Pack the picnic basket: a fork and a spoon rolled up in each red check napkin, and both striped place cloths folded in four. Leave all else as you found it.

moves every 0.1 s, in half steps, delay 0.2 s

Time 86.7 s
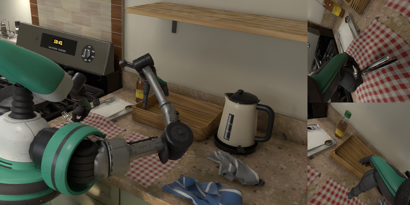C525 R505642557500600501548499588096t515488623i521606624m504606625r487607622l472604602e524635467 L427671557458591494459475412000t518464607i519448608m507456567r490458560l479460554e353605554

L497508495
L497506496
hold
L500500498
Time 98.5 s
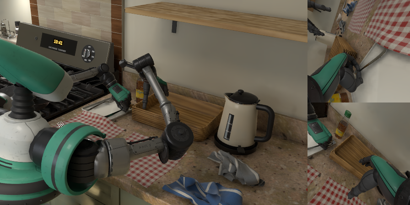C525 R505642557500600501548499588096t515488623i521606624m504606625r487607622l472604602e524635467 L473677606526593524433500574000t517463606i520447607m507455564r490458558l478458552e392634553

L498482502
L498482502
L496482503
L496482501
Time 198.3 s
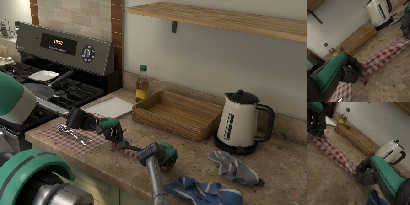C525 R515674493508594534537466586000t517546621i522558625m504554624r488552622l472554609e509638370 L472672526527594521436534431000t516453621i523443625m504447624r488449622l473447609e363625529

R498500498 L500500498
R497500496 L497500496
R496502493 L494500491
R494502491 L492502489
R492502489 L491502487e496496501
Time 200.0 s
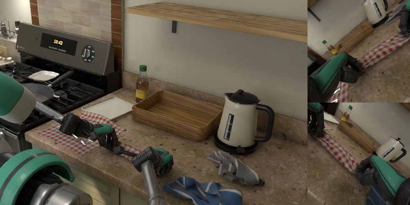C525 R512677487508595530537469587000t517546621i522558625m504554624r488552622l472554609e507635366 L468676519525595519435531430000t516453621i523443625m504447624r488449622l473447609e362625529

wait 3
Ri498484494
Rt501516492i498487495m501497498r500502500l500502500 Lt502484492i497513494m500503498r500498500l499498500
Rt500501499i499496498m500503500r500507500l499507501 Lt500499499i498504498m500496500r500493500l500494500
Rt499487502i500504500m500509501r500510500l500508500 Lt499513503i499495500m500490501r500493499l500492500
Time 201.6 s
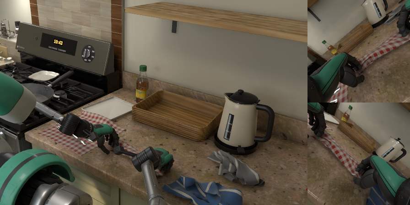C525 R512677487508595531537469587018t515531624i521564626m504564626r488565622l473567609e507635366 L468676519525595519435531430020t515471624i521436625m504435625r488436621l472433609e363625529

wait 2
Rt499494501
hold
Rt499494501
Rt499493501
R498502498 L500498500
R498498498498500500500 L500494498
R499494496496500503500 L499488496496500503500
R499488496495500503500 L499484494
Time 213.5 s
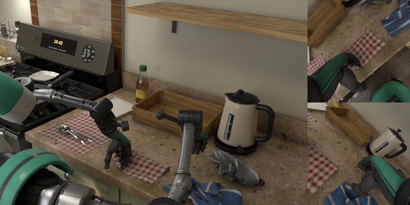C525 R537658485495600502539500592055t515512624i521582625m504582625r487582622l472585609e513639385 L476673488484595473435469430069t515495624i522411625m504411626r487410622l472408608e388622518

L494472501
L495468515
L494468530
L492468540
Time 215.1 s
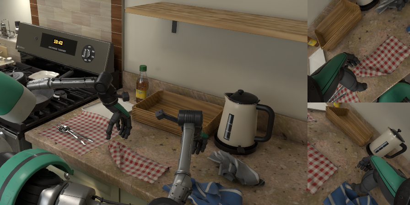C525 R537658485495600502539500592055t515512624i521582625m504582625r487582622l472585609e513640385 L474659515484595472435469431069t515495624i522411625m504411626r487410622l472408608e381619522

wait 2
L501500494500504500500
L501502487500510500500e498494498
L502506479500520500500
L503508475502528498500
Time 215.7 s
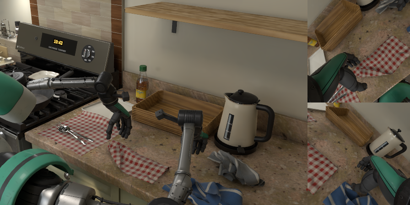C525 R537658485495600502539500592055t515512624i521582625m504582625r487582622l472585609e513640385 L474660515484595473434469431069t515495624i522411625m504411626r487410622l472408608e381619522

L502510469500532498500
L501510467500534500500
L503510467500536500500
L503510467500536500500
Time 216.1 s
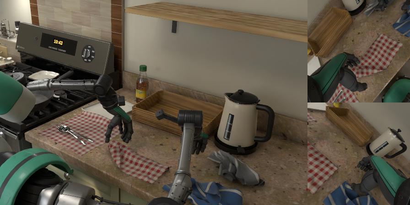C525 R537658485495600502539500592055t515512624i521582625m504582625r487582622l472585609e513639385 L475661510479595477423470444069t515495624i522411625m504411626r487410622l472408608e381620522

L501510467500532500500
L502510471500528500500
L499514478498520500500
L499518486498512500500
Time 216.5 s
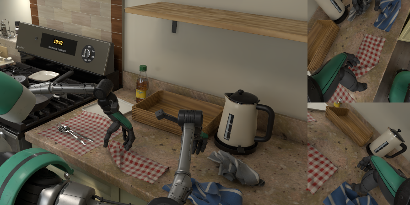C525 R537658485495600502539500592055t515512624i521582625m504582625r487582622l472585609e513639385 L475664503474595483411469466069t515495624i522411625m504411626r487410622l472408608e383623521

L498520490
L496522493
L497522495e495502503
L497522496
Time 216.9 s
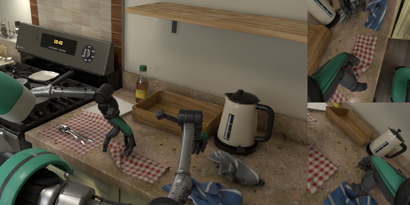C525 R537658485495600502539500592055t515512624i521582625m504582625r487582622l472585609e513639385 L475667500472595485408469476069t515495624i522411625m504411626r487410622l472408608e384625521

L495518497
L491514498
L486508501
L482502502
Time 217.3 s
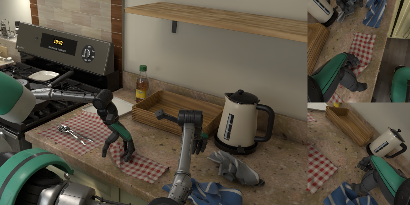C525 R537658485495600502539500592055t515512624i521582625m504582625r487582622l472585609e513639385 L474672499472595485408469476069t515495624i522411625m504411626r487410622l472408608e383626522

L482498502
L482498502
L482498502
L480498504
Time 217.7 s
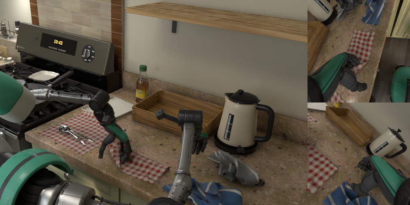C525 R537658485495600502539500592055t515512624i521582625m504582625r487582622l472585609e513639385 L471673499472595485408469475069t515495624i522411625m504411626r487410622l472408608e380627523

L480498504
L482500504
L482500502
L482500502
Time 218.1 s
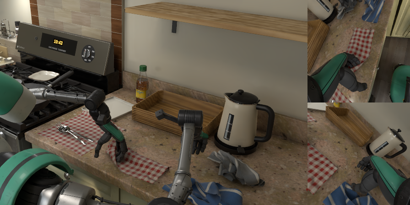C525 R537658485495600502539500592055t515512624i521582625m504582625r487582622l472585609e513639385 L467673500472595485408469475069t515495624i522411625m504411626r487410622l472408608e376627525

L480498504
L480498504
L482498504
L482500504
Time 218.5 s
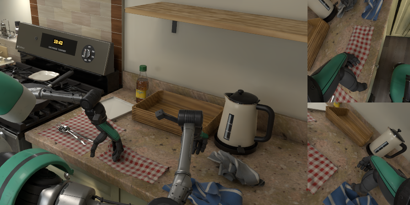C525 R537658485495600502539500592055t515512624i521582625m504582625r487582622l472585609e513639385 L463673501472595485408469475069t515495624i522411625m504411626r487410622l472408608e372627527

L482500504
L480500504
L480500502
L482500502
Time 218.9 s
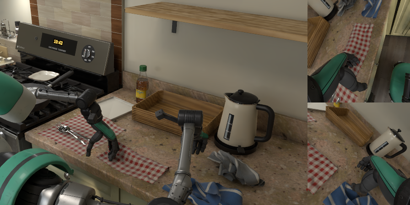C525 R537658485495600502539500592055t515512624i521582625m504582625r487582622l472585609e513639385 L460673502472595485408469475069t515495624i522411625m504411626r487410622l472408608e369628528

L482500502
L482500502
L482500502e480494504
L482500502
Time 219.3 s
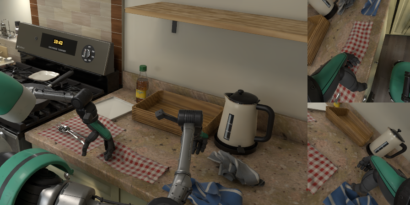C525 R537658485495600502539500592055t515512624i521582625m504582625r487582622l472585609e513639385 L456673502472595485408469475069t515495624i522411625m504411626r487410622l472408608e365628529

L480500502
L482500502
L484492501
L488484500
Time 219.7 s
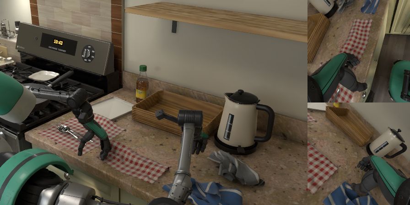C525 R537658485495600502539500592055t515512624i521582625m504582625r487582622l472585609e513639385 L452674503472595485408469475069t515495624i522411625m504411626r487410622l472408608e361627530

L495474503
L503468504
L517466505
L532466508
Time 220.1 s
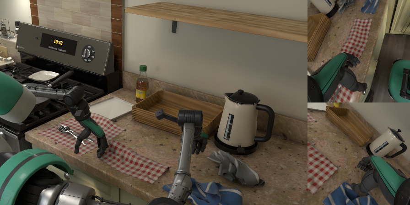C525 R537658485495600502539500592055t515512624i521582625m504582625r487582622l472585609e513639385 L449671503472595485408469475069t515495624i522411625m504411626r487410622l472408608e359626530

L540466508
L540468506
L531476504
L521484504
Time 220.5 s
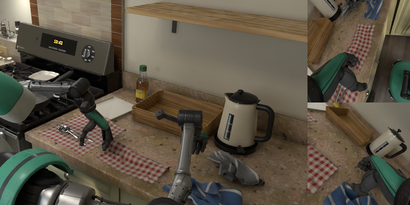C525 R537658485495600502539500592055t515512624i521582625m504582625r487582622l472585609e513639385 L455663504472595485408469476069t515495624i522411625m504411626r487410622l472408608e364623529

L509492502
hold
hold
hold
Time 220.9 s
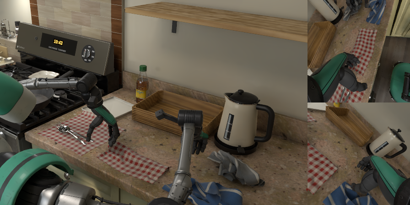C525 R537658485495600502539500592055t515512624i521582625m504582625r487582622l472585609e513639385 L460660505472595485408469476069t515495624i522411625m504411626r487410622l472408608e369622527

R490500502 L495498503502498498500
R479500506i500499500l501499500 L487500509502496498500t500499500i499501500r500502500l501501500
R460500514 L473500518503494495500m500501500
R441500520t500501500r500499500l500499500 L460500525505490495500t500497500i500503500m500503500r500503500l500502501e449496510
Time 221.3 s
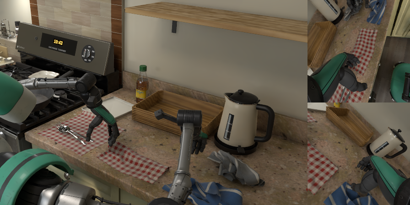C525 R536658486495600502540500592055t515512624i521582625m504582625r487582622l472585609e513639385 L459660506473595485408470474069t515495624i521411625m504411626r487410622l472408608e368622527

R422500526502500498500i500499500m500499500l500499500 L450498533505486493500t501496500m500501499e435496511
R410500531t500502500i500498500m500498500r500498500l500498500 L442498536504484491500t501490500i500506500m500502499r500503500l500504501e426500509
R407502533t500505500i500498500m500499500l500499500 L439500539507484493500t500499500i500502500m500501500l500503500
R407500533t500502500i500498500m500498500r500498500l500499500 L439498539507482493500t500493500i500505500m500504500r500503500l500503500
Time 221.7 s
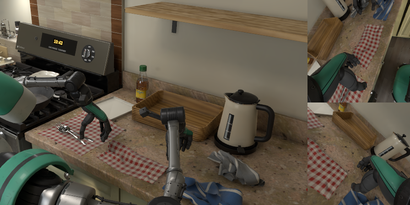C525 R523659491496600503540499592054t515512624i521581625m504581625r487582622l472583609e513640387 L451660512479597486409475466063t515492624i521414625m504413625r487413622l472411609e359622529

R406504532t500503500i500498500l500499500 L441502539507482493500t500501500i500501500m500502500l500500499
R407502533t501507500i500495500m500497500r500498500l500498500 L441500539506484491500t500498500i500502500r500503500l500503500
R407502533502500500500t500501500i500499500m500499500 L439500539506484491500t500492499i500505500m500502500
R407502533t500504500i500497500m500498500r500498500l500498500 L439500539507482493500t500498500i500503500m500505500r500504500l500504500
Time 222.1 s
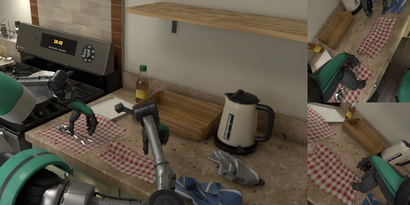C525 R503659498496600503540499592048t515516624i521578625m504579625r487579622l472581609e513643395 L438660520487599489413483453055t515487624i521418625m504416625r487416622l472414609e342623530

R406502532t500498500i500501500 L440500537505482493500l500502500
R406502532t500499500i500499500m500498500r500498500l500498500 L441500539507484493500t500498500i500502500m500500501r500504500l500503500e428504476
R408502531502498500500l500499500 L441500539507484493500t500491499i500505500m500499500
R409502533t500501500i500499500m500498500r500498500l500499500 L441500539507484493500t500498500i500503500m500505500r500503500l500503500
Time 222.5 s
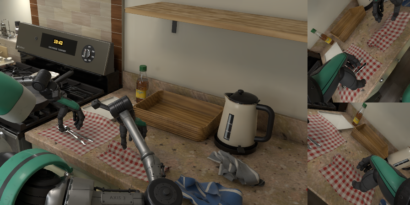C525 R483660506496600504540498592043t515519624i521576625m504577625r487578622l472579609e512645409 L426660529495600492419491442048t515484624i521422625m504420625r487420622l472418609e326626527

R409502533t500504500i500498500m500499500l500499500 L440500537505482493500t500497500i500502500m500503500
R408504531t500501500i500499500m500499500 L441500539506484491500t500503500r500502500l500502500
R416506530502500500500t500504500i500498500m500499500l500499500 L444506536505486493500t500501500m500500501
R428512525t500499500i499500500 L448514533503490495500t500502500m500503500r500501500l500501500
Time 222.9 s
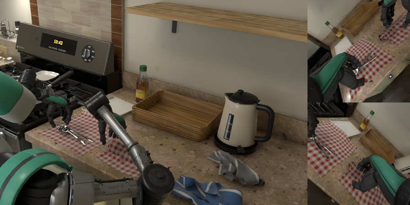C525 R464660513496600505539497592040t515520624i521575625m504575625r487576622l472578609e508646425 L413660538502600496427499432040t515479624i521425625m504422625r488423622l472422609e311628521

R441518520i500501500 L455520532504492497500
R450524516i500501500 L461524530
R456526513 L465528528
R462528512 L467530527
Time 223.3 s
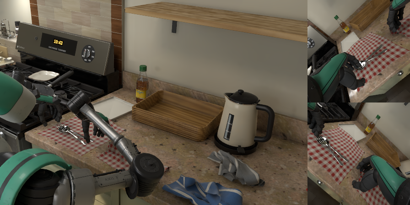C525 R449664518496600505539497592040t515520624i521575625m504574625r487575622l472577609e501646437 L403663545506600499432504427040t515481624i521426625m504425625r488425622l472423609e300630514

R466526511 L470528524
R471522508 L473522520
R478516504 L480516514
R488508502 L489510508
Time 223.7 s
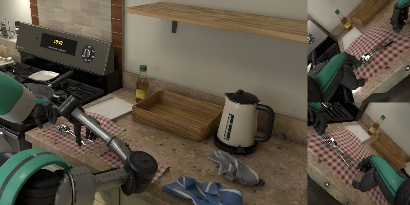C525 R441669521496600505539497592040t515519624i521575625m504574625r487575622l472577609e497648443 L396670551506600499432503427040t515481624i521426625m504425625r488425622l472423609e295632509

R494504501
hold
hold
hold
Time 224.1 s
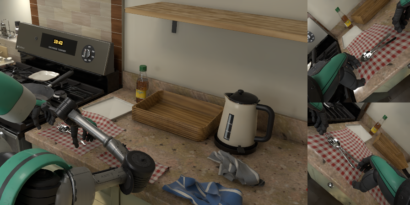C525 R438671522496600505539497592040t515519624i521575625m504574625r487575622l472577609e495649445 L394671553506600499432504427040t515481624i521426625m504425625r488425622l472423609e294632507

R502502500 L500502500
R502504500 L500504500
R502510500 L500510500
R502516500 L500516502
R504520499 L500520502
R504520499 L500518502
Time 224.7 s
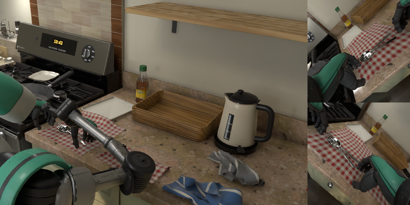C525 R439672522496600505539497592040t515519624i521575625m504574625r487575622l472577609e495649444 L394673553506600499432504427040t515481624i521426625m504425625r488425622l472423609e294632507

R504518499 L500516500
R502514500 L500514500
R500510500 L500510500
R500508500 L500508500
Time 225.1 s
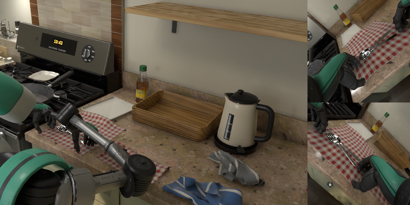C525 R439677522496600505539497592040t515519624i521575625m504574625r487575622l472577609e496651443 L394677553506600499432503427040t515481624i521426625m504425625r488425622l472423609e294633507

hold
R500504500 L500504500
R500504500
hold
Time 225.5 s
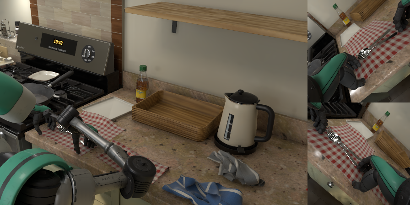C525 R439678522496600505539497592040t515519624i521575625m504574625r487575622l472577609e496652442 L394678554506600499432504427040t515481624i521426625m504425625r488425622l472423609e294633507

Lt500500501
hold
Rr500498500l500498500 Lr500502500l500502500
Rt499500500i500499500r500499500l500499500 Lm500501500r500501500l500501500
Rt500502500i500497500m500498500r500498500l500498500 L500506500t500498500i500502500m500503500r500502500l500502500
R500504502t500504500i500498500m500499500r500495500l500495500 L500506500500500498500t500495499m500501500r500505500l500505500
R501504504502500498500t501513498i500494499m500497499 L502506502t500497500m500502500r500502500l500502500
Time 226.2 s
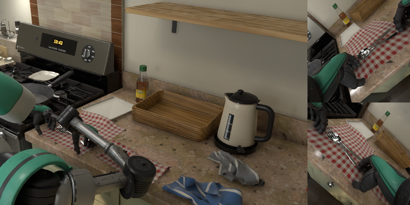C525 R439678522496600505539497592039t515520624i521574625m504574625r487574622l472576609e496652442 L394678554506600499432503427040t515481625i521426625m504426625r488426622l472424609e294633508

Rt502523495i500489498m500494499r500496500l500496500 Lt501496500r500504500l500504500
R503504505t502527491i500486496m500492498r500497500l500497500 L503506504502500500500t501490498i500504499m500503499r500503500l500503500
Rt501519493i500489497m500492498r500496500l500496500 Lt500497500i500504500m500503500r500502500l500501500
Rt498485505i500505503m500499502r500499500l500499500 L502506502t500493499i500503500m500502500r500503500l501503500
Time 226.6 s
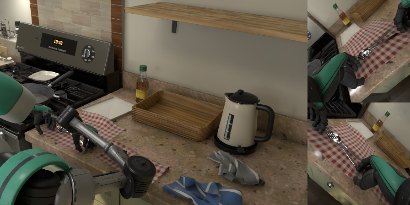C525 R439679522497600506539496592015t517537621i521565624m504569624r487569622l472571609e496652443 L395678554506600499432504427035t515478624i521428625m504428625r488430622l472428609e294633508

R500498502t498488506i500505503m500502502r500496500l501496500 L502504502t501485496i500508499m500505499
R501498504502500500500t500498502i500499500m500500501r500496500l501496500 Lt503473490i500514496m500508497r500503500l500504500
Rt501508498i500494498m500498499r500495500l500495500 L501504504502500498500t503476491i499514496m500509498r500503500l500503500
R500502502t500506499i500496499m500498500 Lm500507499r500504500l500504500
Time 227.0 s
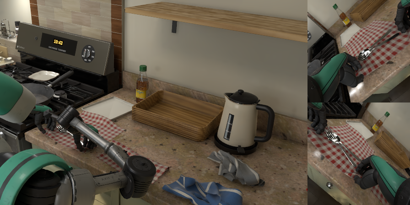C525 R440678523497600506539496592016t515534623i521565625m504566625r487565622l472567609e496651443 L395679554506600500432504427015t516464622i521435624m504433624r488433622l473431609e294633508

R500500502t500501500r500498500l500498500 L502498502t501492497i500507498r500504500l500504500
R500500502t500501500i500499500m500499500r500498500 Lt501493498i500508498m500503500r500504500l500504500
R500500502t500505498i500496499m500498499l500498500 L502500502t501494498r500504500l500504500
R502500502502500500500t501508497i500495499m500497499r500498500 L502500502m500502500
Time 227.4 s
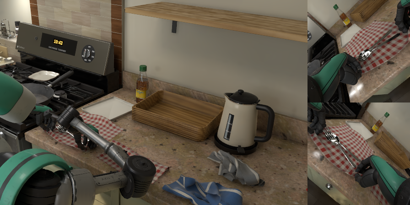C525 R440679523497600507539495592005t516541622i521560624m504564624r487561622l472563609e496651443 L396679555507600500432505427000t517453618i521440623m504441623r488438622l472436609e294633508

R502500502t501511495i500494498m500496499 L502500502t500494498i500509498m500502500r500503500l500503500
R500500502t502513494i499492497m500496499 L502500502t501492497i500510497m500503500
R501500504t502516493i499490497m500496499r500499500l500499500 L502500502502500500500t501490496i499511497r500502500
Rt502517492i499489496m500496499 L500500502t501487494i499512496m500504499r500502500l500501500
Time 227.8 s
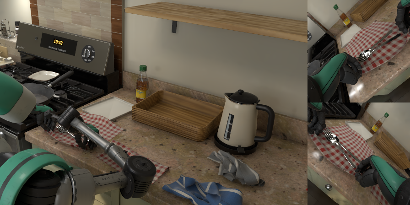C525 R440679524497600508539494592000t516545620i521558624m504560623r487559622l472561609e496652442 L396679555508600500432505427000t517453619i521440624m504443623r488442622l472440609e295633508

R500500502t502517492i500488496r500499500l500498500 L500500502t501486493i499514495l500502500
R500500502502500500500t503518491i499486495m500496499r500498500 L502502502500500498500t502485493m500504499r500502500
R501500504i499486495l500498500 L502502502t502484492i499515494
Rm501496499r500498500 L500502502m501504498l500501500
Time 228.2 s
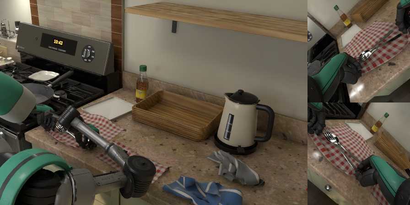C525 R441679524498600508539494592000t516547620i521559624m504558623r487558622l472559609e496651443 L397679556508600501432507427000t517453620i521440625m504445623r488444622l472443609e295633508

R500500502t503518491i500485495 L500502502t502483492i499516494r500501500l500501500
Rl501499500
R500500502t503519491i499484494m500496499r500499500 L500502502m500504498
Rr500498500l500498500 Li500517494m500505498r500501500l500501500
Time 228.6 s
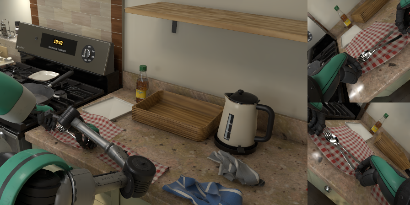C525 R441679525498600508539493592000t516547620i521559625m505557623r487556622l472558609e496651443 L397679556509600501432507427000t517452620i520440625m504445623r488446622l472444609e295633508

hold
Rt503518490i500483493m500495498 Lt502483491i500518494
Rt503518490l500499500 Lm500505498r500501500l501501500
L502502500t501482491
Rm500494498 Lr500501500
